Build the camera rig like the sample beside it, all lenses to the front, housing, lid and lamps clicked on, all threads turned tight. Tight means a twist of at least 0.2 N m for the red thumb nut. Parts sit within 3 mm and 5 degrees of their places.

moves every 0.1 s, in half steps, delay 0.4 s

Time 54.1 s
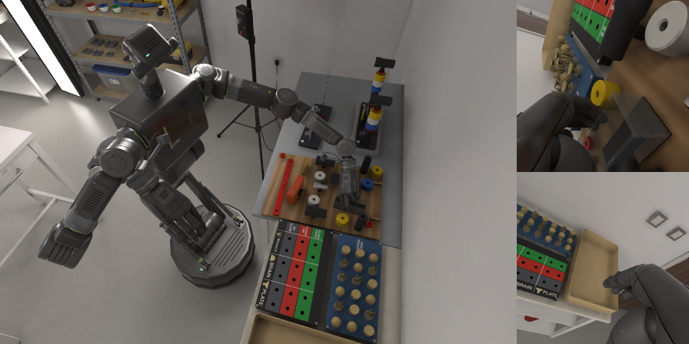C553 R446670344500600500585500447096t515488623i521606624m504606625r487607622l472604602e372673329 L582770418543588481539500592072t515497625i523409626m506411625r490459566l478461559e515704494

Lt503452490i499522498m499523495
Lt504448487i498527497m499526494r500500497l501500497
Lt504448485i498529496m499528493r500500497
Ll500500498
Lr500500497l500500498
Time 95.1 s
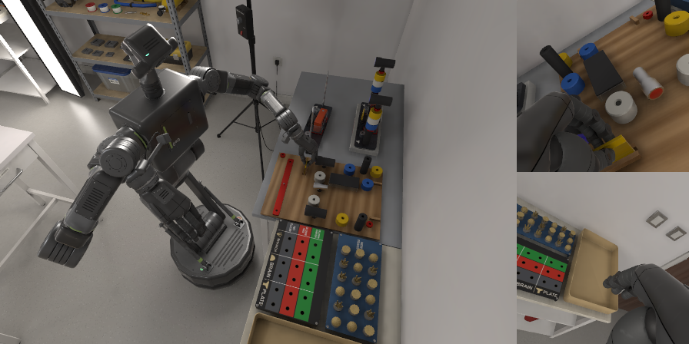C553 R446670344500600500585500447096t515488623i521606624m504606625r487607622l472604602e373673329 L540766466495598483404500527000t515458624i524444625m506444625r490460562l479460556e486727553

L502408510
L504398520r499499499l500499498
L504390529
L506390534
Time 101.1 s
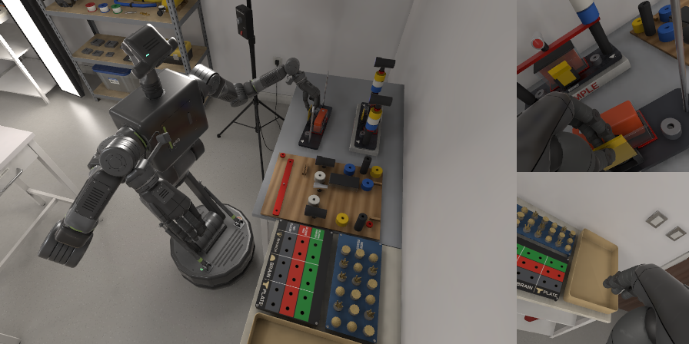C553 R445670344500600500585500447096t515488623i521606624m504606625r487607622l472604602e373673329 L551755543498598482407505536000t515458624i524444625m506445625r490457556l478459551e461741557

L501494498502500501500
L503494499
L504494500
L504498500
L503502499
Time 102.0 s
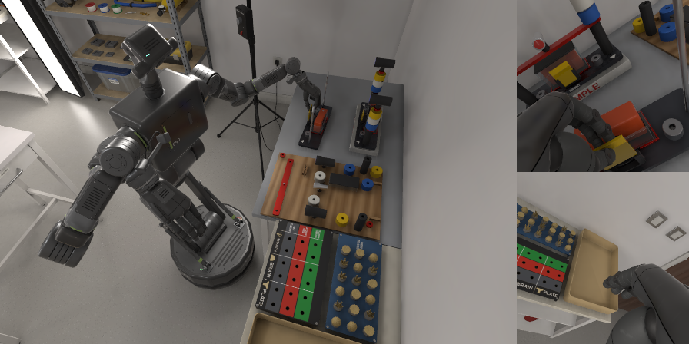C553 R446670344500600500585500447096t515488623i521606624m504606625r487607622l472604602e373673329 L551754543498598482407505536000t515458624i524444625m506445625r490457556l478459551e461741557

hold
hold
hold
L501512498
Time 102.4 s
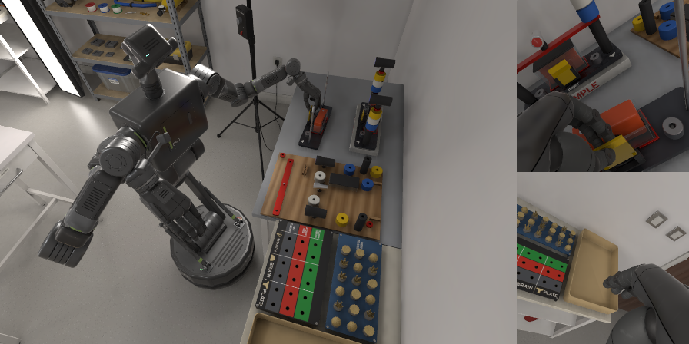C553 R446670344500600500585500447096t515488623i521606624m504606625r487607622l472604602e373673329 L551756543498598482407505536000t515458624i524444625m506445625r490457556l478459551e461741557

L501524498
L499528497
L499524497
L500520500
L500514500
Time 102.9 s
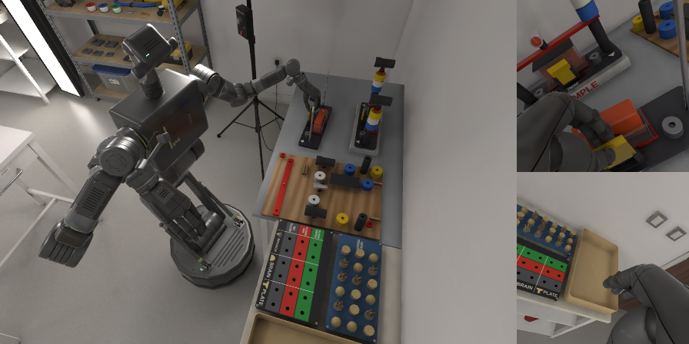C553 R446670344500600500585500447096t515488623i521606624m504606625r487607622l472604602e373673329 L551757543498598482407505536000t515458624i524444625m506445625r490457556l478459551e460741556

L501506498i497511496m499509496
L499502497
hold
hold
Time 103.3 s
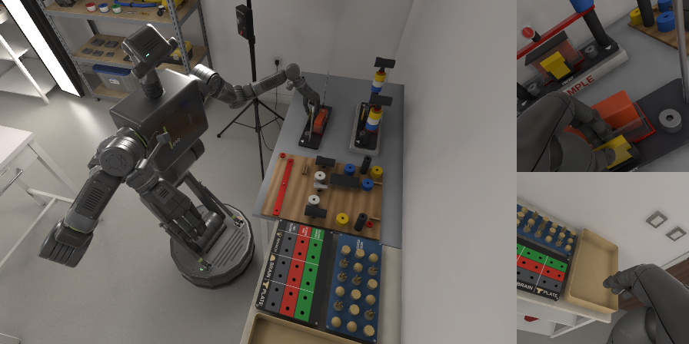C553 R446670344500600500585500447096t515488623i521606624m504606625r487607622l472604602e373673329 L551762543498598482407505536000t515458624i524444625m506445625r490457556l478459551e459743555

Lt502486495i498508497m500507498
Lt501495498i500503499m500502499
Lt500501500i500499500m500499500
Lt500501500i500498500m500498500
Lt500501500i500498500m500497500
Lt500501500i500497500m500496501
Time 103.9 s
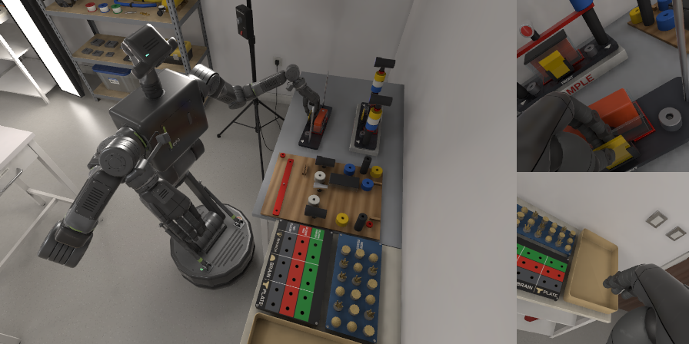C553 R445670344500600500585500447096t515488623i521606624m504606625r487607622l472604602e373673329 L551763543499598482407505536000t515458624i523445625m506445625r490457556l478459551e459743555

Lt500506500i500495500m500493501r500501501l500501501
Lt500507499i500497500m500491501r500500503l501502503
Lt500505500m500490502r500501504l501502505
Lm501492502r500501503
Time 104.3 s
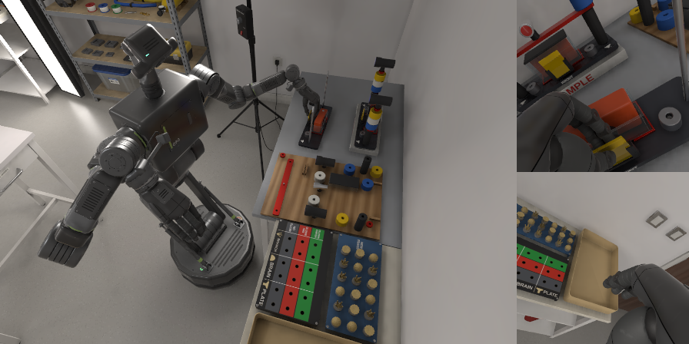C553 R445670344500600500585500447096t515488623i521606624m504606625r487607622l472604602e373673329 L551763543498598482407505536003t515461625i523443625m506444624r490457556l478459551e459743555

Lr500503504
Lm501494502r500502504l500500502
Lm500495503r500502503
Lr500500502l500500502
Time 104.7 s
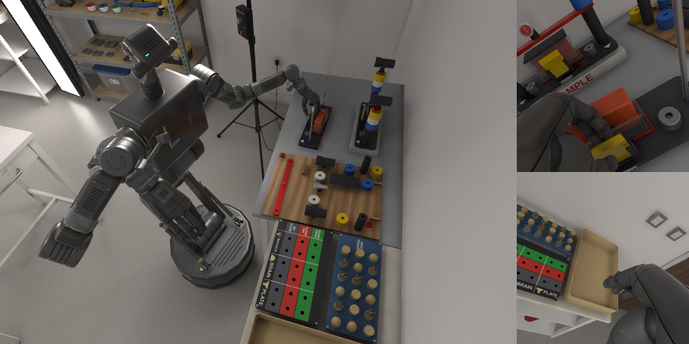C553 R445670344500600500585500447096t515488623i521606624m504606625r487607622l472604602e373673329 L551763543498598482407505536013t514467624i523439625m506438624r490458559l479461554e459743555

Lm500495503r500500502
Ll500500502
Lr500499501
L502496496
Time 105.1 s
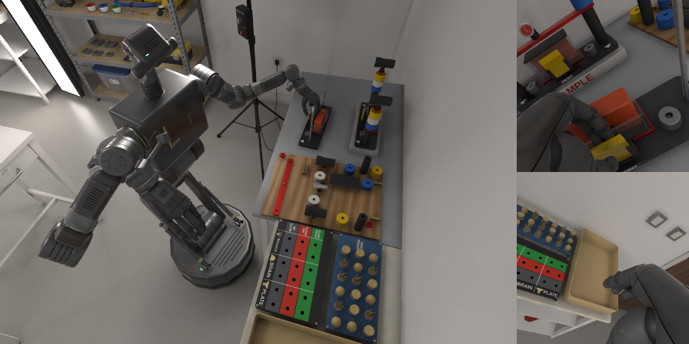C553 R445670344500600500585500447096t515488623i521606624m504606625r487607622l472604602e373673329 L551763543498598482407505536015t515468625i523439625m506437624r490461564l479461557e459743555

L502478496
L504456493
L510432476503502499500m500499501
L513418455m500505499
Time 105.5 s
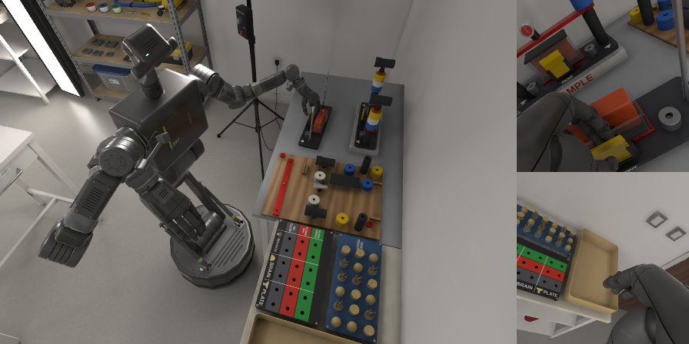C553 R445670344500600500585500447096t515488623i521606624m504606625r487607622l472604602e373673329 L551763543498598482407505536015t515468625i523439625m506437625r490460566l478461559e459743555

L518416436503504499500m500506498
L523418422504504500500m500505498
L526422417504504500500
L526422417504506500500
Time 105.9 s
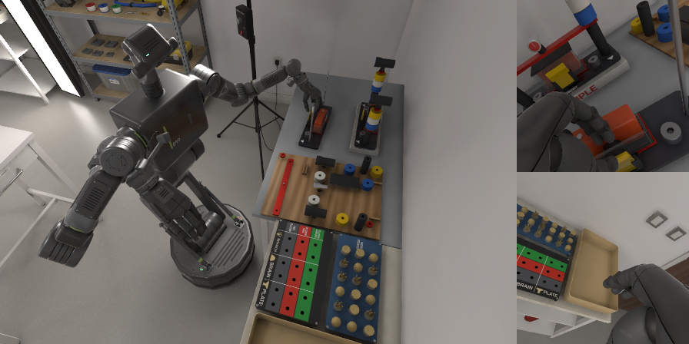C553 R446670344500600500585500447096t515488623i521606624m504606625r487607622l472604602e373673329 L552753539498599483407505537017t515468625i523439625m506432627r490460566l478461559e461741556

L525424418503506499500
L524424416503504499500
L523426418503504499500e570450476
L523432422503504499500
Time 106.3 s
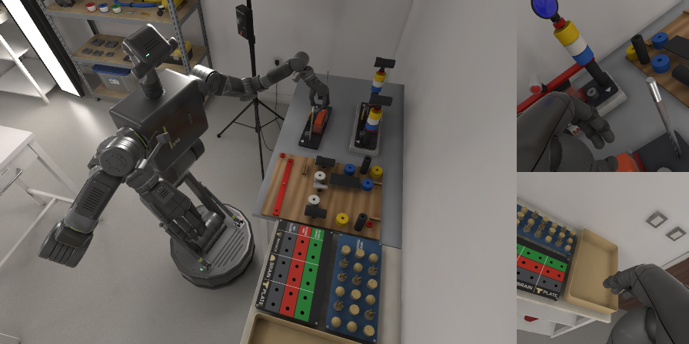C553 R446670344500600500585500447096t515488623i521606624m504606625r487607622l472604602e373673329 L557736524498599486408504540014t515468625i523439625m506438625r490460566l478461559e473734557

L519448434503504499500
L512468453
L506484474
L502494492
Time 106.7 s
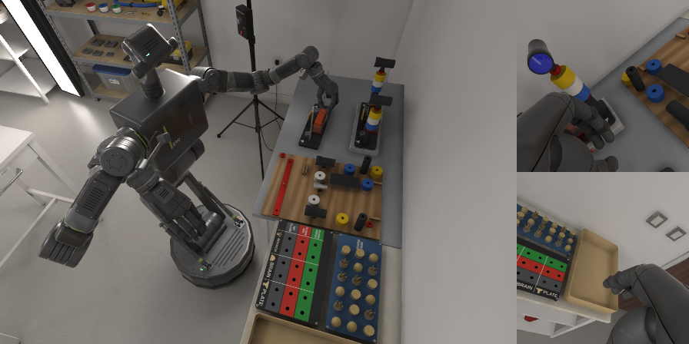C553 R446670344500600500585500447096t515488623i521606624m504606625r487607622l472604602e373673329 L562721507498599490410502543014t515468625i523439625m506438625r490460566l478461559e488723555

hold
hold
hold
hold
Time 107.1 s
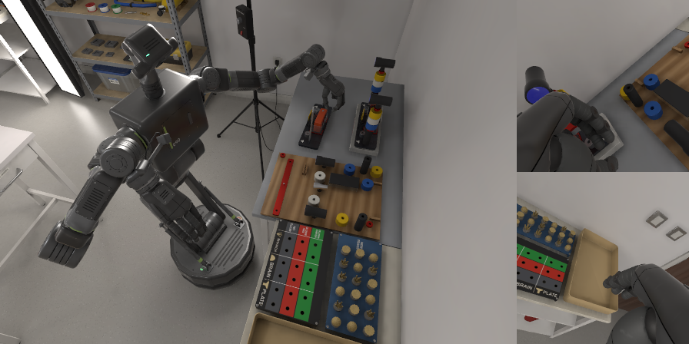C553 R446670344500600500585500447096t515488623i521606624m504606625r487607622l472604602e373673329 L565715498498600491410502544014t515468625i523439625m506438625r490460566l478461559e496717550

L498498499
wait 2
L498498499
L498496495501502498500
L498490486502504496500e504492500
L498484477500506496500e508486502
L496478467501508494500e512480499
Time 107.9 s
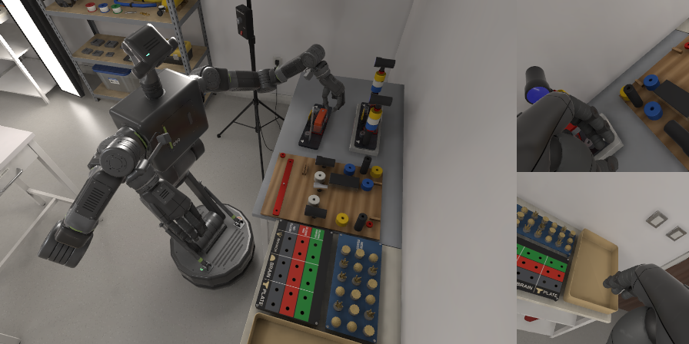C553 R446670344500600500585500447096t515488623i521606624m504606625r487607622l472604602e373673329 L565715498498600490410502544014t515468625i523439625m506438625r490460566l478461559e496717550

L495474460504510493500e514476498
L494470454504510493500e516468499
L492472454502510492500e518464500
L489470450502512492500e517460502
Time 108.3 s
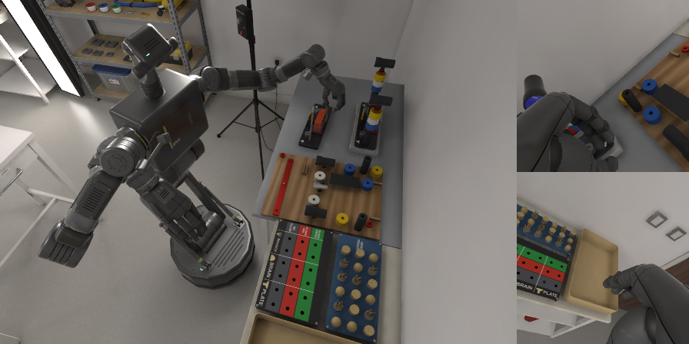C553 R446670344500600500585500447096t515488623i521606624m504606625r487607622l472604602e373673329 L565713495500600491412504547014t515468625i523439625m506438625r490460566l478461559e497716550

L486472451504512491500e517454502
L485472454504512491500e513452504
L482478460504510493500e510450507
L481484466504508496500e506450510
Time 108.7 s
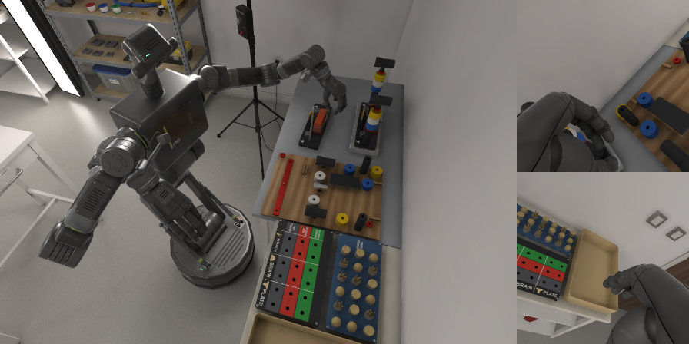C553 R446670344500600500585500447096t515488623i521606624m504606625r487607622l472604602e373673329 L564708485505600494416508554014t515468625i523439625m506438625r490460566l478461559e501709549

L481488475504508497500e504448511
L482492482504506497500e500450513
Re493496501 L481498488503504499500e494458517
L482504496502502501500e491458518
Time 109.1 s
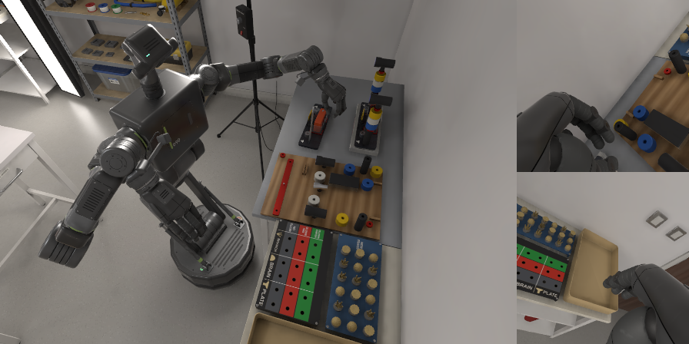C553 R446670344500600500585500447096t515488623i521606624m504606625r487607622l472604602e373673329 L561703476510599497421510561014t515468625i523439625m506438625r490460566l478461559e504699550

L483508503503500504500e487460522
L483512507502498505500e488466519
L485510508500498504500e486472520
Re504504500 L488514512499496506500e486480520
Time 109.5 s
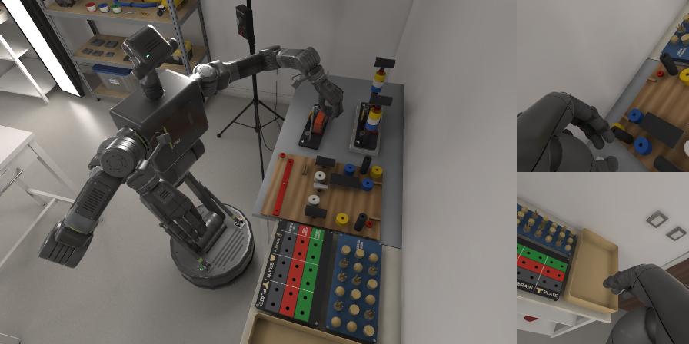C553 R446670344500600500585500447096t515488623i521606624m504606625r487607622l472604602e373673329 L557702472511599499424509564014t515468625i523439625m506438625r490460566l478461559e504690553

L488512512497496505500e487484518
Re502502501 L488514512497496505500e486488515
L490510511497496505500e487486513
L493510510e488490510
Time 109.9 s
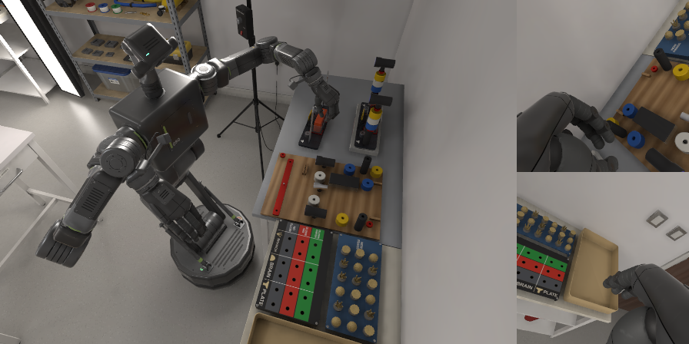C553 R446670344500600500585500447096t515488623i521606624m504606625r487607622l472604602e372672329 L554705474508600500422506563014t515468625i523439625m506438625r490460566l478461559e501682557

L495506506498498504500
L496504504
hold
hold
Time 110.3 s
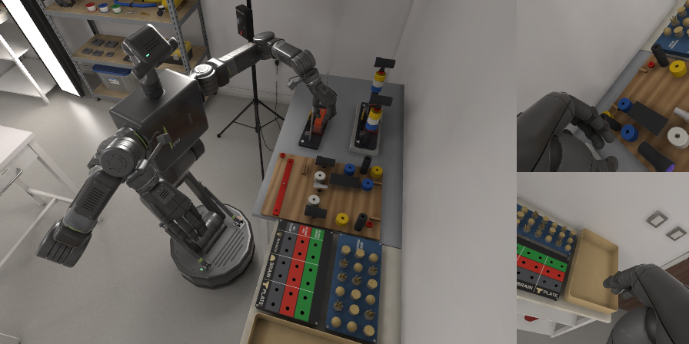C553 R446670344500600500585500447096t515488623i521606624m504606625r487607622l472604602e372672329 L552708476503600499420503560014t515468625i523439625m506438625r490460566l478461559e498679560

hold
L498480499
L498464499
L504466493500508500500
L509482487503516499500
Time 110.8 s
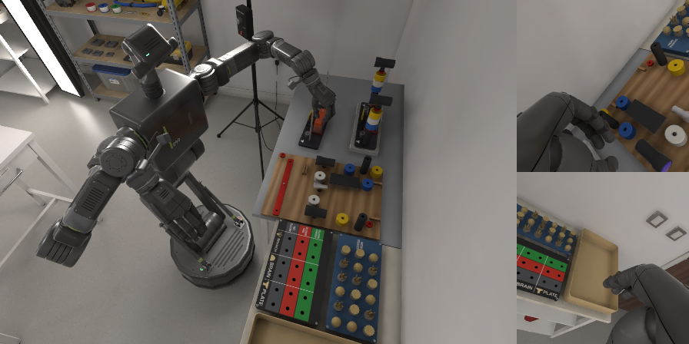C553 R446670344500600500585500447096t515488623i521606624m504606625r487607622l472604602e372672329 L551709477502600498420503560014t515468625i523439625m506438625r490460566l478461559e497679562

L516508477504526497500
L521532470504532497500
L522550469504536497500
L525556468504540496500t500503500i500497500m500498500
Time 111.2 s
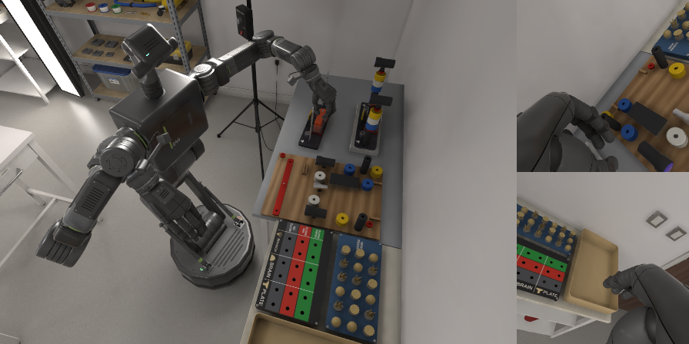C553 R446670344500600500585500447096t515488623i521606624m504606625r487607622l472604602e372672329 L552704477502600498421503561014t515468625i523439625m506438625r490460566l478461559e498678560

L526560466504540496500t500509500i500491500m500492500e521508475
Re503504499 L523558467503540495500t500514500i500486500m500487500
L523558467503540495500t501516500i500484500m500484500
L523560467504540493500t501517500i500483500m500483500
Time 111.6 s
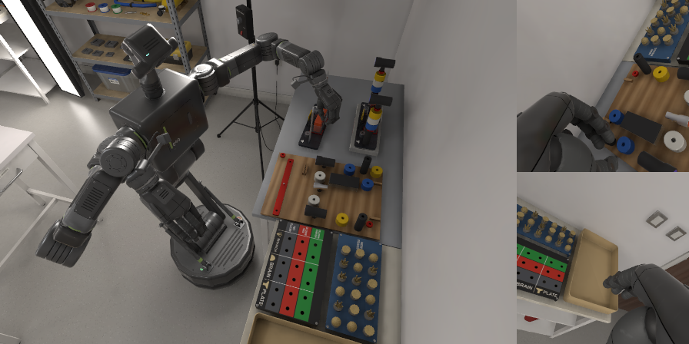C553 R446670344500600500585500447096t515488623i521606624m504606625r487607622l472604602e372672329 L556709471504600500436502577014t515468625i523439625m506438625r490460566l478461559e502679556

L524558465502540492500t500517500i500484500m500483500
L523558467501540494500
L522558469501540494500e525518450
L522560469501540494500e522524446
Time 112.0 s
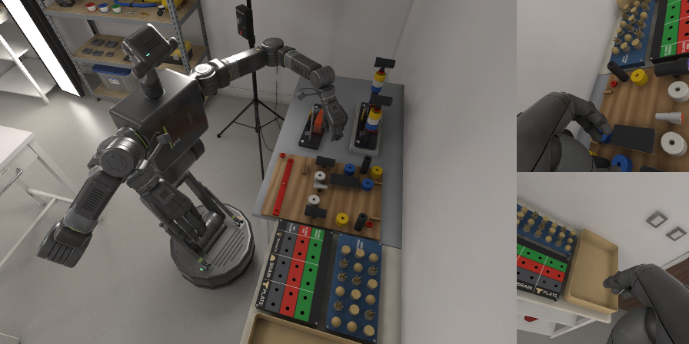C553 R446670344500600500585500447096t515488623i521606624m504606625r487607622l472604602e372673329 L561722464507600502461501592041t515481625i523425625m506425625r490460566l478461559e507682550

L524558469502540492500e519530443
L522560469501540494500e519534434
L521564470501536494500
L521564475499530493500
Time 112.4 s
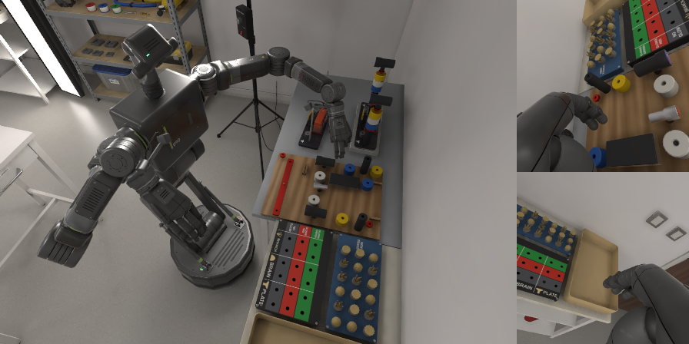C553 R446670344500600500585500447096t515488623i521606624m504606625r487607622l472604602e372673329 L567735457511599500490501599073t515497625i523409625m506409625r490460566l478461559e512687540

L516562486500518496500
L510554494499508497500
L504532500
hold
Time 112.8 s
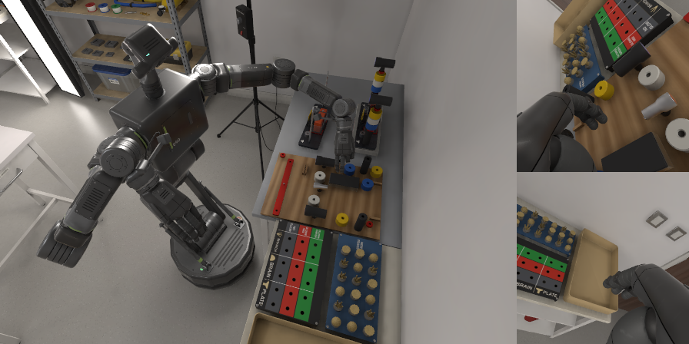C553 R446670344500600500585500447096t515488623i521606624m504606625r487607622l472604602e372672329 L572748450515599497517500598074t515498625i523409625m506409625r490460566l478461559e516694526

L499496502500500500500
hold
hold
hold
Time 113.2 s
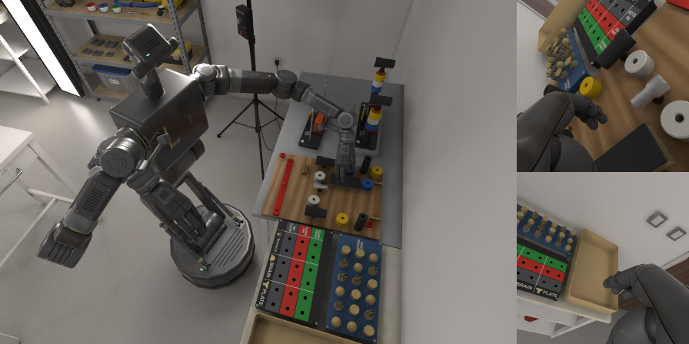C553 R446670344500600500585500447096t515488623i521606624m504606625r487607622l472604602e372673329 L575760448517599496526500597074t515498625i523409625m506409625r490460566l478461559e516700518

hold
hold
L499496502
hold
hold
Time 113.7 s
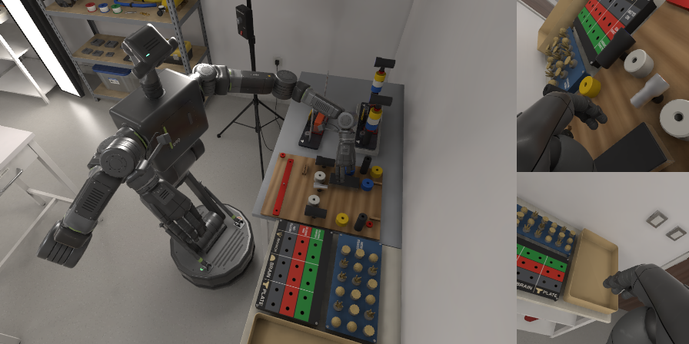C553 R446670344500600500585500447096t515488623i521606624m504606625r487607622l472604602e372672329 L575760448516599496526500597074t515498625i523409625m506409625r490460566l478461559e516700518

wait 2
Le496516500
Le493530496
Le492534494
Le491532491
Le492530489
Le490530488
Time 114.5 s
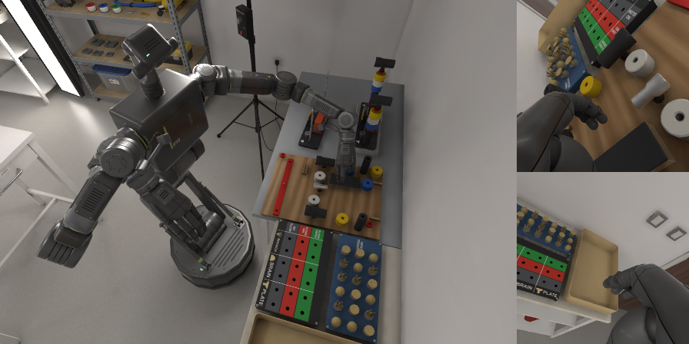C553 R446670344500600500585500447096t515488623i521606624m504606625r487607622l472604602e372673329 L575759448517599495526500597074t515498625i523409625m506409625r490460566l478461559e516701518

L497498501e489532486
Le490532484
Le489530481
Le489530477
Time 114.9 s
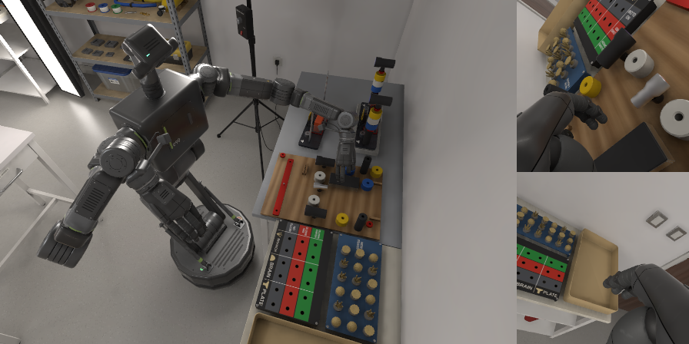C553 R446670344500600500585500447096t515488623i521606624m504606625r487607622l472604602e372673329 L575759448516599495526500597074t515498625i523409625m506409625r490460566l478461559e514707517

Le488528474
Le489528472
Le491520478
hold
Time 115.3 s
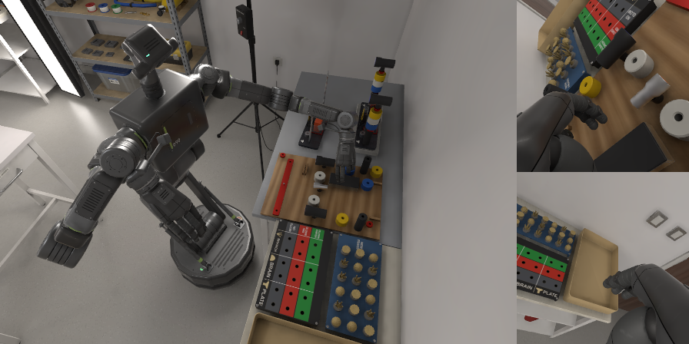C553 R446670344500600500585500447096t515488623i521606624m504606625r487607622l472604602e372673329 L575759448516599495526500597074t515498625i523409625m506409625r490460566l478461559e512714514

hold
hold
L501510503
L504524502
